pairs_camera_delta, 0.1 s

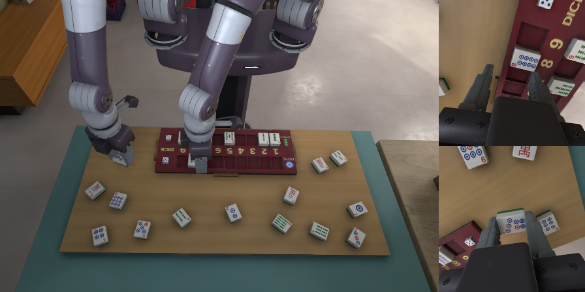R -260 27 727, -3 56 83, -94 -30 17, 39. L -50 36 740, -3 56 83, -7 -83 56, 54. Base. Camera 710, 3 -56 -83

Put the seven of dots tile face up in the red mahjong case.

R: position x=+53 y=-5 z=-3 rotation rx=-0.2 ry=+9.2 rz=+13.3 grip=-39 | L: position x=+48 y=+29 z=-24 rotation rx=+0.3 ry=-5.6 rz=-8.6 | base forward=+0 left=+0 turn_left=+0.0
